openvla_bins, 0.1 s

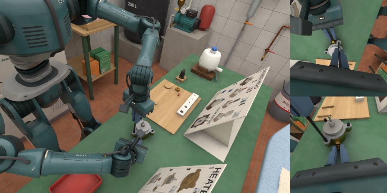R -32 189 725, 20 -6 98, 93 32 -17, 11. L -35 86 672, -11 72 69, -71 -54 45, 4. Base. Camera 652, 12 -72 -68

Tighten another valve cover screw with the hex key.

128 128 128 128 128 128 0 128 128 128 122 161 158 0 128 128 128
